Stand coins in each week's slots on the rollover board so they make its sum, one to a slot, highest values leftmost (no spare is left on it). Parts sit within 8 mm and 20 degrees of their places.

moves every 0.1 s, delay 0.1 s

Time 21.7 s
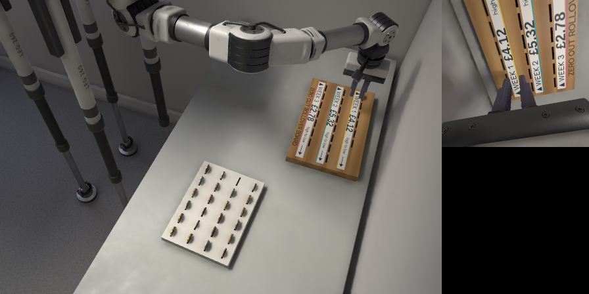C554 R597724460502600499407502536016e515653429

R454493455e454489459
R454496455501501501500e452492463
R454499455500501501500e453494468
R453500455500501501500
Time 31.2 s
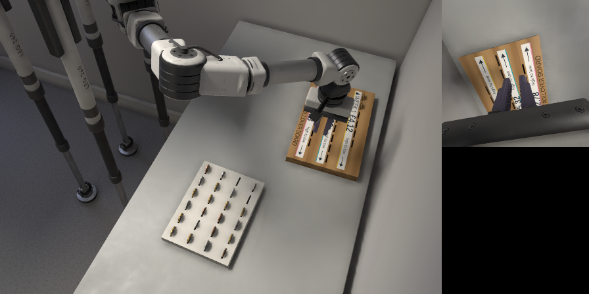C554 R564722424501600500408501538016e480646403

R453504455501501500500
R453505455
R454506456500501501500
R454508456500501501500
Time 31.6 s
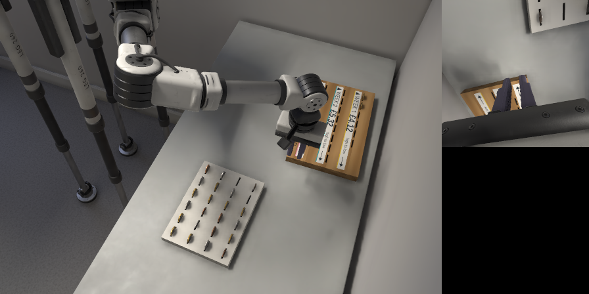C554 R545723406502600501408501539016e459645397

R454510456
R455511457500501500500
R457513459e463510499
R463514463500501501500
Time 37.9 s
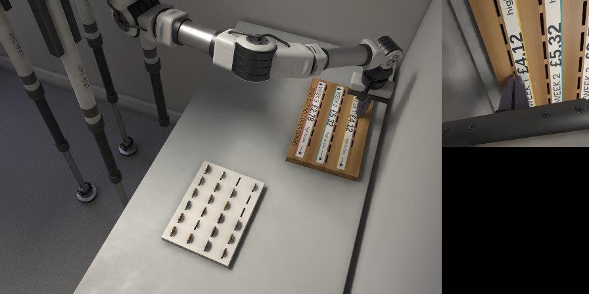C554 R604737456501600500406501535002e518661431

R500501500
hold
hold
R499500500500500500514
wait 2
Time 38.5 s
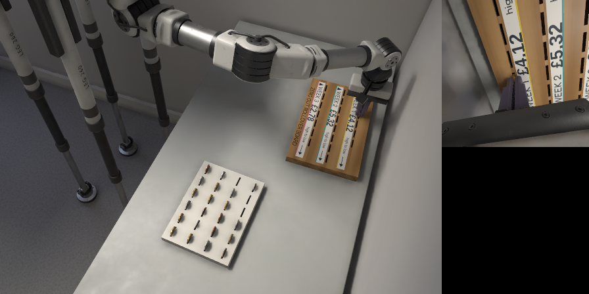C554 R604738456502600500406501535002e518662431

R500500500
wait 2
R500497500
R500490500
R496481497
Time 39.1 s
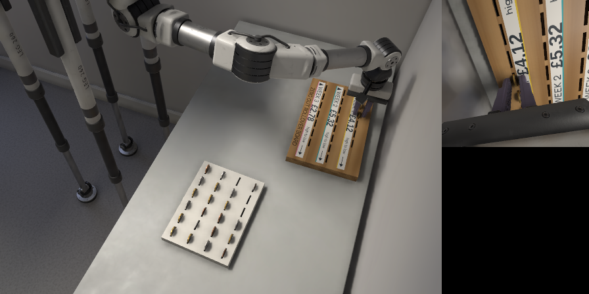C554 R604738456501600500406501535016e518662431

R489474493
R478472486500501500500
R464475479
R454481472
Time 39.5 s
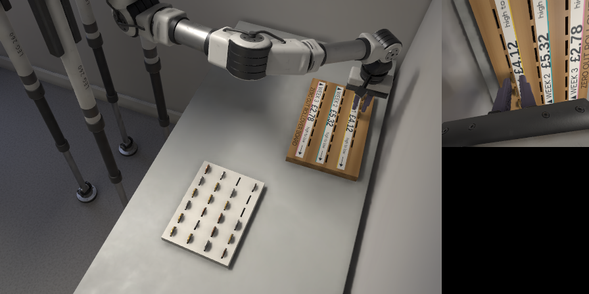C554 R599729454502600500407502535016e513655426

R449486470501501500500
R448491470e452488465
R448494469
R448497469500501501500
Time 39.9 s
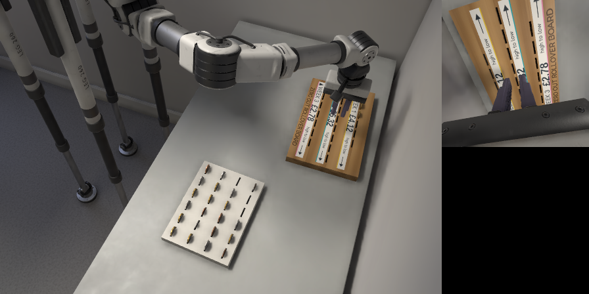C554 R579723442502600500407502537016e495648411

R448498469
R447500469
R447501469
R447502469500501501500
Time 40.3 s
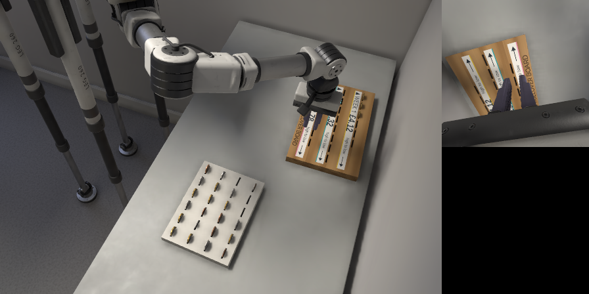C554 R558722429502600500407501538016e473643401

R448503470
R448505470500501500500
R448506469500501500500e444502496
R448507469
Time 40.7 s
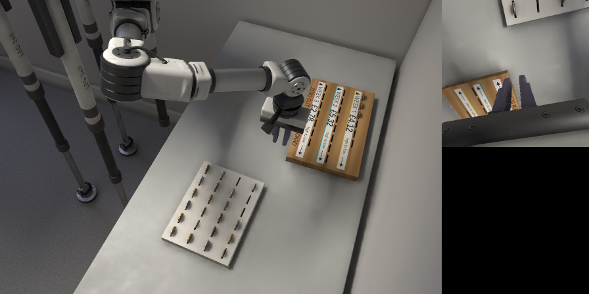C554 R539723419501600500408501539016e450641397

R449509470500501501500
R449511470
R450513471500501501500
R454514474
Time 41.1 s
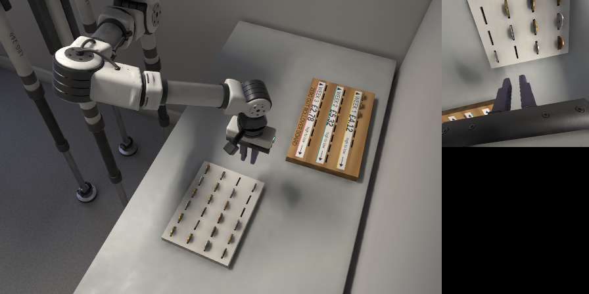C554 R515727405501600500408501540016e428642398

R462515479500501500500
R474513485500501500500
R483512490
R491508494
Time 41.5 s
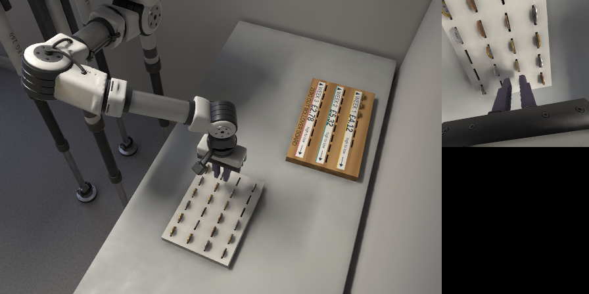C554 R499732396501600500409501541016e413644402

hold
hold
R500500500
hold
R500503500
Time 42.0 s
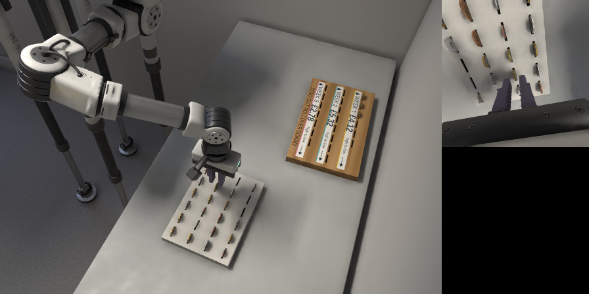C554 R497734394501600500409501541016e412645402

R500509500
R500512499
R501512499
R501508500
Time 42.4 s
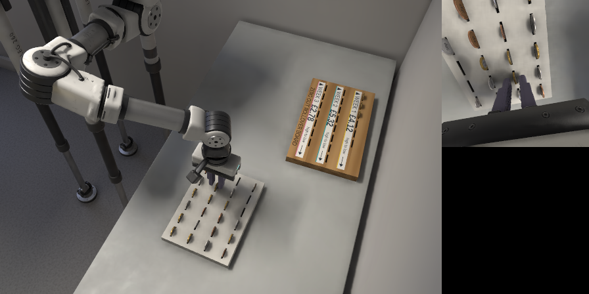C554 R497737394501600500409500541016e412646401

hold
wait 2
R499500500500500500484
hold
hold
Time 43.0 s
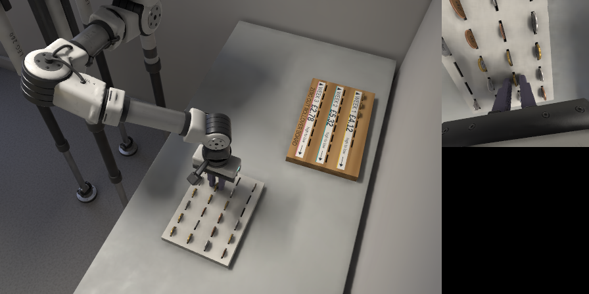C554 R497739394501600500409500541016e413647401

hold
hold
hold
R500496500
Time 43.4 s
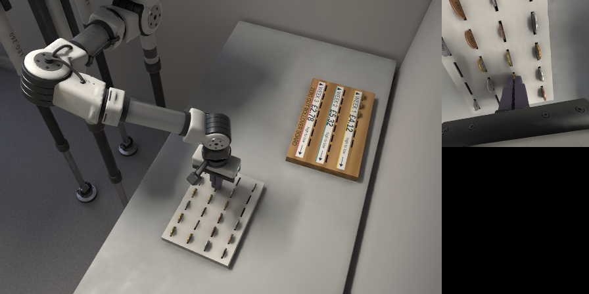C554 R497739394501600500409501541002e413647401

R500490500
R505482502
R512475506
R525473513
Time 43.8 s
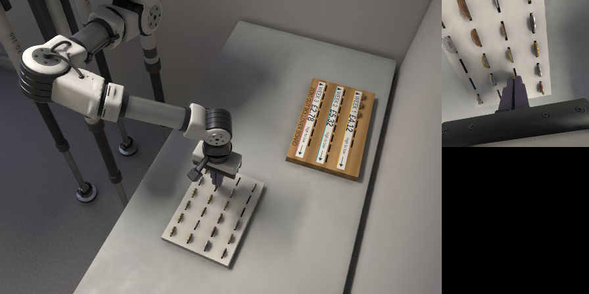C554 R497736394501600500409500541002e412645402

R538475520500499500500
R549480525
R555484528500499500500
R557489529500499500500
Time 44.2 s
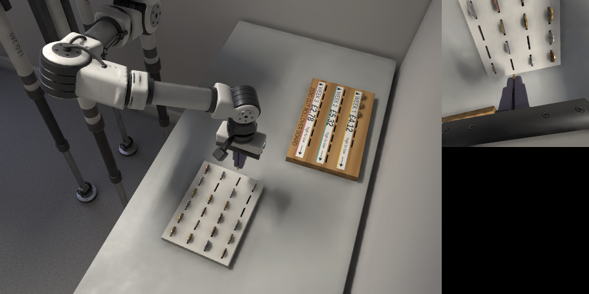C554 R514725403500600500409500540002e425640399

R558492530e557504494
R557495530500499499500
R557497530
R557499530500499500500
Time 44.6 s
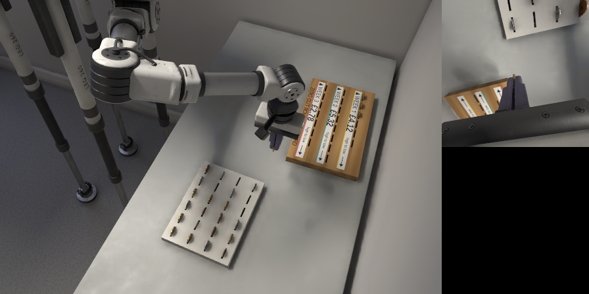C554 R538722415501600500408500539002e448641397

R558500530
R557502530500499499500
R557503530500499499500
R557505529
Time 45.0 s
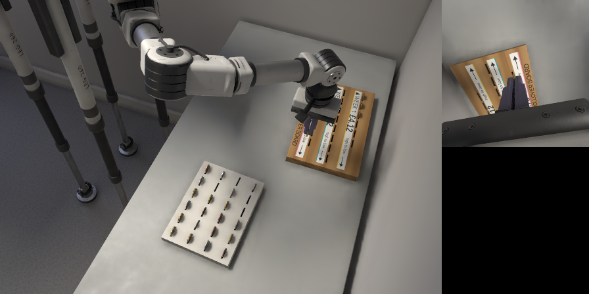C554 R561722427500600500408500538002e473644401

R557506529500499500500
R555508528500499499500
R553511527500499499500
R547513524500499499500
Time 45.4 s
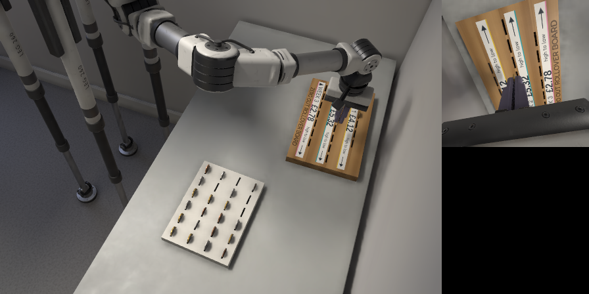C554 R584724439500600501407500537002e496649411

R538514520
R527513513500499499500
R517511507
R509508503
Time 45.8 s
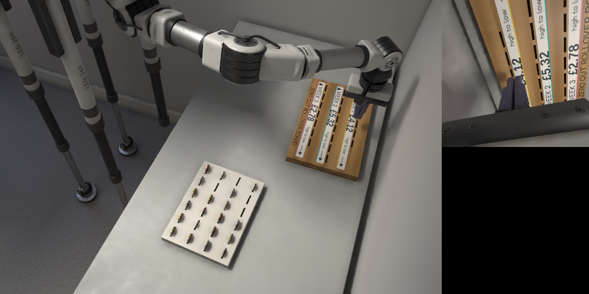C554 R598729447501600501407500536002e511656423

R504504501
R501501500
hold
hold
R500506500
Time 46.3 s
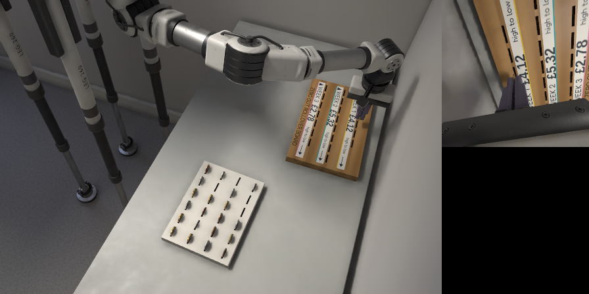C554 R601731447501600501406501535002e513658425

R500511499
R500514500
R500512500
R500511500
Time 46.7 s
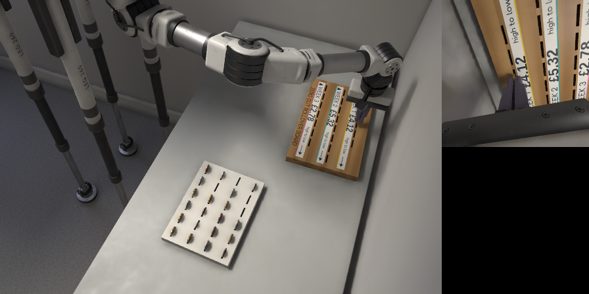C554 R601735447501600501406501535002e513660425

R500508499
R500505500
hold
hold
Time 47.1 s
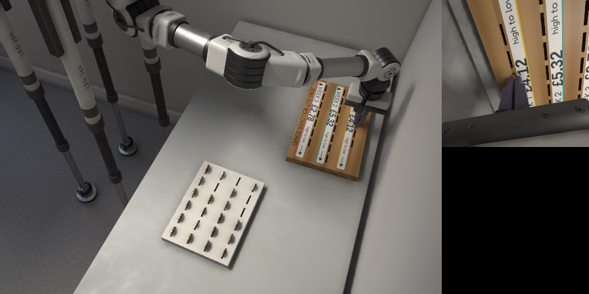C554 R601738447501600501406501535002e514661425

hold
R500500500500500500514
hold
hold
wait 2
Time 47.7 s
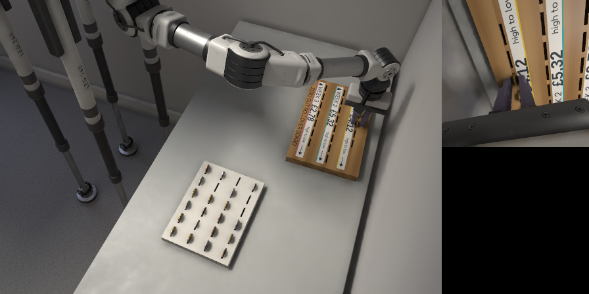C554 R601738447501600501406501535016e514661425

hold
R500496500
R500490500
R496482497
R489475493
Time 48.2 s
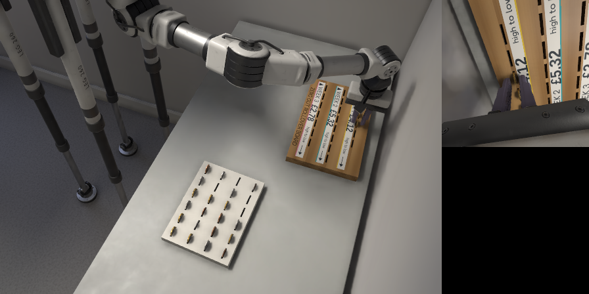C554 R601736447501600501406501535016e514661425

R478472485
R465475477
R455482471500501500500
R451488469
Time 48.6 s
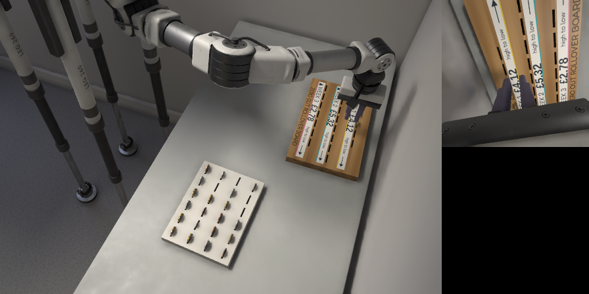C554 R590726440502600501407501536016e505653418

R450492469500501501500e450489469
R449495468500501501500
R449498468
R450499468500501500500
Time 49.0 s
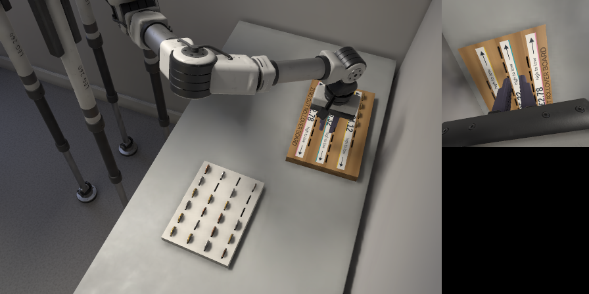C554 R572723429501600500407501537016e485647405

R450501469
R450502468500501501500
R449504468501501501500
R449505468
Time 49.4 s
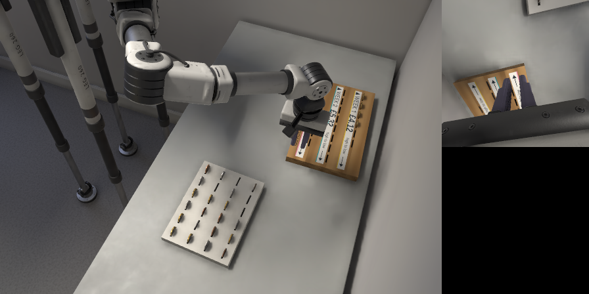C554 R548723415501600500408501538016e464644398

R450507469500501501500
R450508469
R450510469500501500500
R451512469500501500500
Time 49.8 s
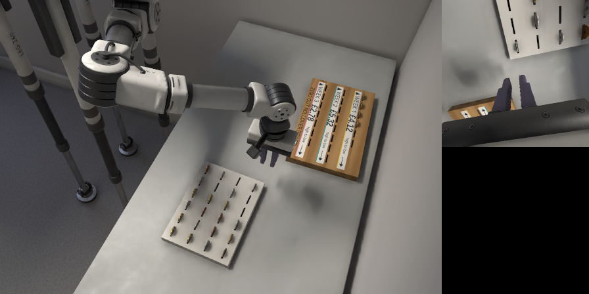C554 R530726404501600501408500539016e443643396

R456514473
R464515478500501501500
R474514484e478509502
R484512489500501500500
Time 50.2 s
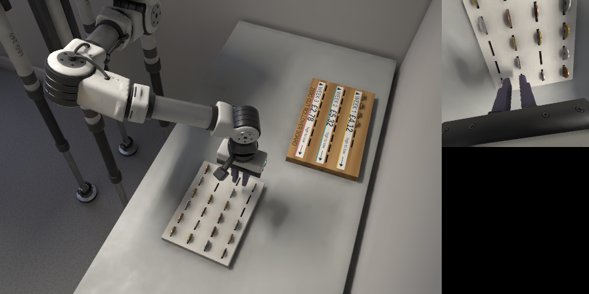C554 R511732392501600501409500541016e426644398

R491508494
hold
hold
hold
R500506500
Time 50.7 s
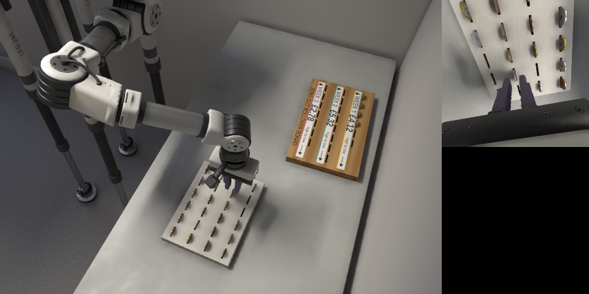C554 R507734389501600501409501541016e422647398

R500511500
R500513500
R501510500
R500506500
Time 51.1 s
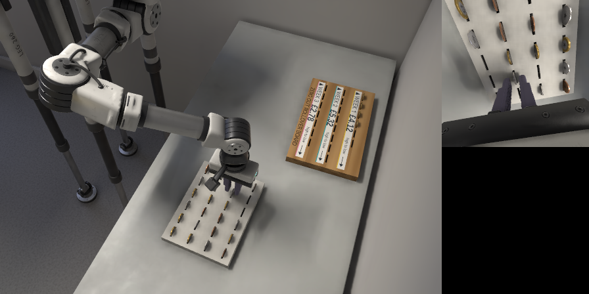C554 R507738389501600501409500541016e422649398

hold
hold
hold
R500500500500500500484
hold
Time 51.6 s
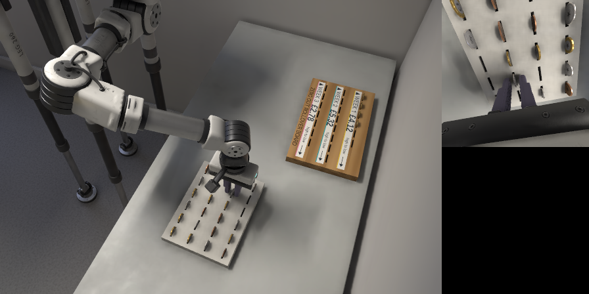C554 R507739389501600501409500541016e422649397

hold
hold
hold
hold
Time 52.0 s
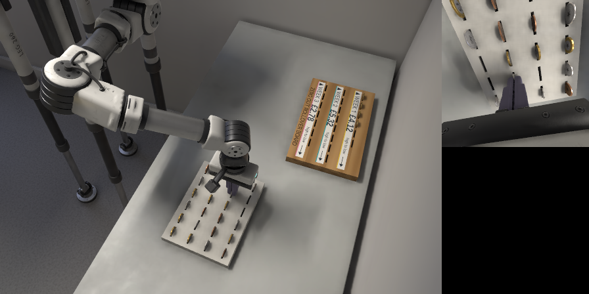C554 R507739389501600501409500541001e422649397

R500496500
R501490500
R505482502
R512475506
R524473513
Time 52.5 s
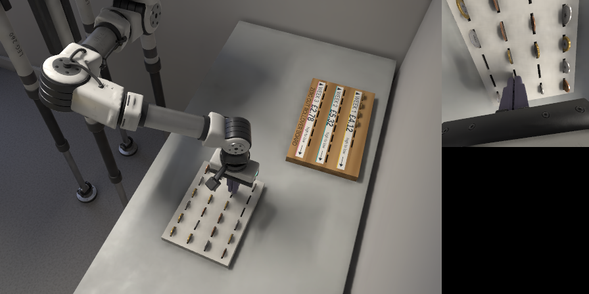C554 R508736390501600501409500541001e422647398

R538475521500499500500
R548480527
R554486529500499500500
R555490530500499500500
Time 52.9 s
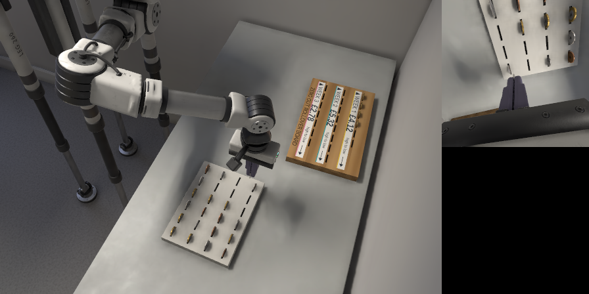C554 R522726397501600501408500540001e434643397

R556494531500499500500
R556496531500499500500
R555498531500499500500
R555500531
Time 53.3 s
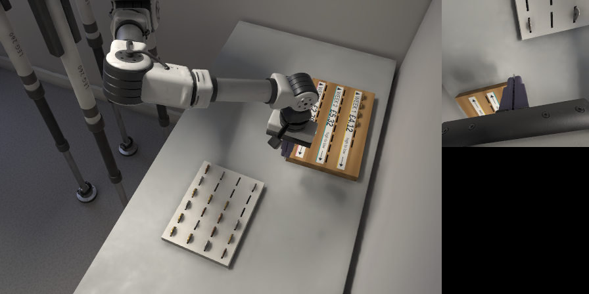C554 R545722410500600501408500539001e457643397

R556502531500499499500
R556504531500498499500e553515517
R555506530
R554508529
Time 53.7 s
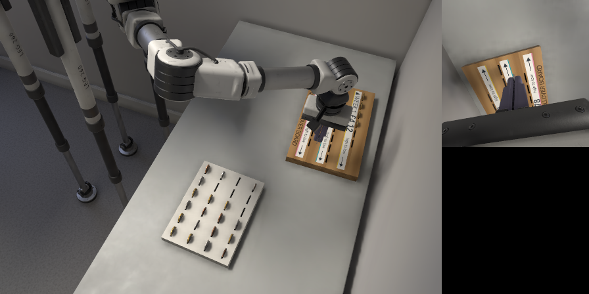C554 R568723422501600501407500537001e480647403

R552509529500499500500
R546511526
R537513521500499499500
R527513514
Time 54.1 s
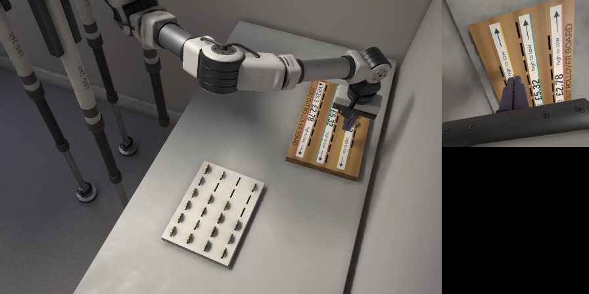C554 R589726434500600501407500536001e501653414

R517512508500499499500
R509508504
R504504502
R501501500
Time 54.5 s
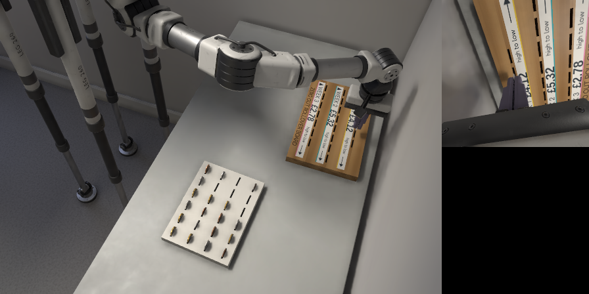C554 R597731438501600501406500535001e509658421

hold
hold
R500506499
R500511499
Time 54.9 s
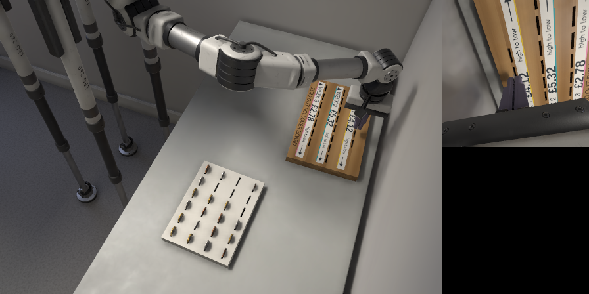C554 R597731438501600501406501535001e509658421

R500514499
R500513500
R500511500
R500508500
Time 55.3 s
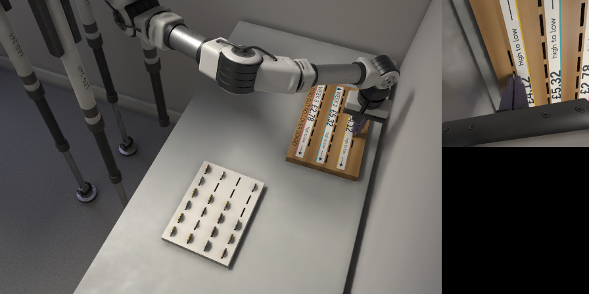C554 R597737438501600501406501535001e509660421

R500504500
hold
hold
R500501500500500500515
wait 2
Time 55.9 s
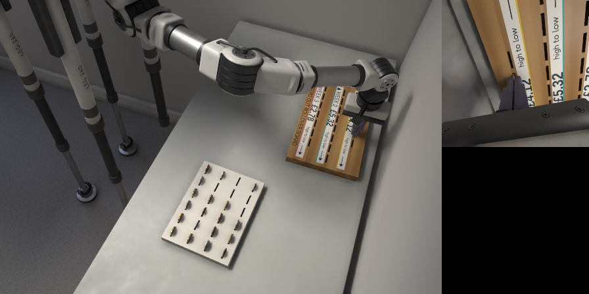C554 R597738438501600501406501535001e510661421

hold
hold
hold
R500496500
R500489500
